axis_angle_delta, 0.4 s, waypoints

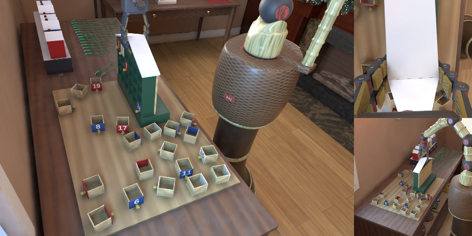R 481 -339 317, -1 1 -100, -94 34 2, 69. Camera 1095 444 778, -58 -48 -65, -70 70 11

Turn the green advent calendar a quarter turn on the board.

position: 0.1 0.0 1.6; rotation: -0.42 -0.81 -0.42 0.9; gripper: 6.0
